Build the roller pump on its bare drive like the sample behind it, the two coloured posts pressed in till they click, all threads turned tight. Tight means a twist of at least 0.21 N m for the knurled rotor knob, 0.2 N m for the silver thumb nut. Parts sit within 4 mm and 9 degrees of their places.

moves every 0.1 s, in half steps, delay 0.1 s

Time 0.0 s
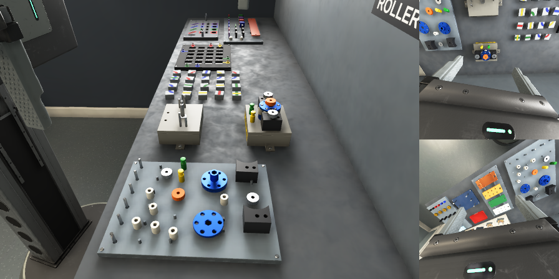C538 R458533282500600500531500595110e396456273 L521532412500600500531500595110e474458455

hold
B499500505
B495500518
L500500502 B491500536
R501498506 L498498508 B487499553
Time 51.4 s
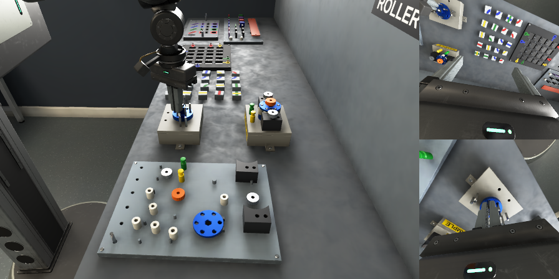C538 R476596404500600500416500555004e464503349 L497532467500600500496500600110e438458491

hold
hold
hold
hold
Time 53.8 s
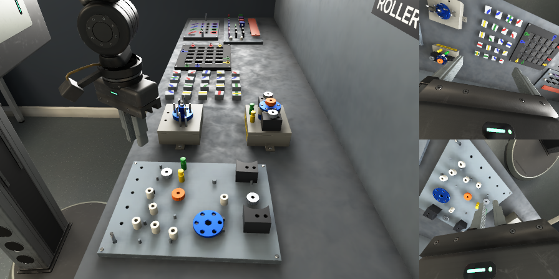C538 R463582349500600501417500555017e449489294 L497532467500600500496500600110e438458491

R470538392
R473548397
R477558408e445542434
R480566423
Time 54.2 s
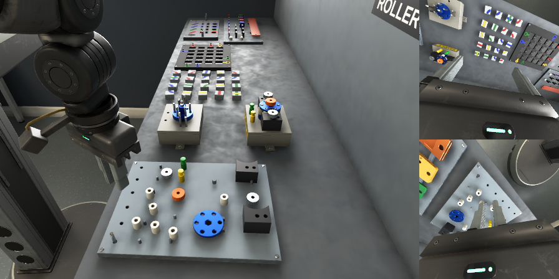C538 R457589328500600501417500555017e437497275 L496532467500600500496500600110e438458491

R487562451
R493550474
R498528491
hold
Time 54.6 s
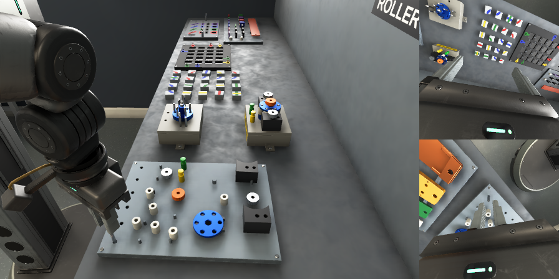C538 R455601316500600501417499555017e431505268 L496532467500600500496500600110e438458491

hold
hold
R502504500
R502508502
R502514502
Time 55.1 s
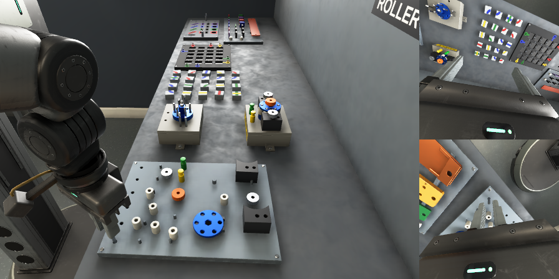C538 R454602316500600500417500555017e431506267 L496532467500600500496500600110e438458491

R500518500
R500522500
R500520500
hold
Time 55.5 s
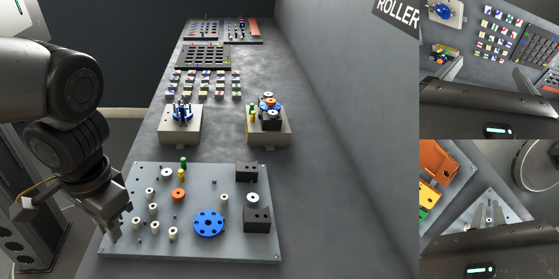C538 R455606316500600500417500555017e432508268 L497532467500600500496500600110e438458491

hold
hold
R498500500500500500483
hold
R500500500
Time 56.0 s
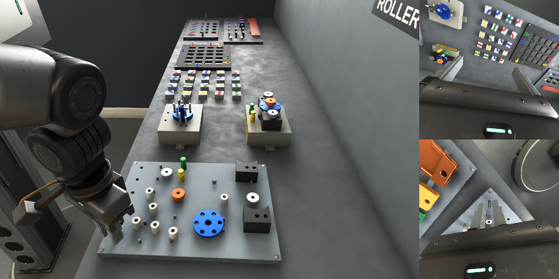C538 R455607316500600500417500555017e432509268 L497532467500600500496500600110e438458491

hold
hold
hold
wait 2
R500480502
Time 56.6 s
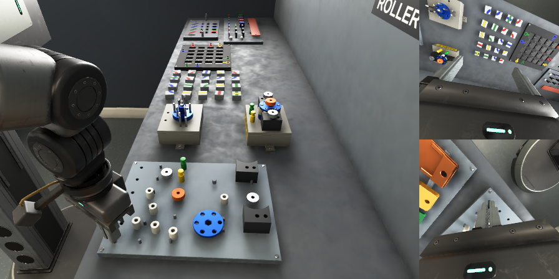C538 R455607316500600500417500555005e432509268 L497532467500600500496500600110e438458491

R501458504
R506434522
R512418543e521444530
R519418569e541436553
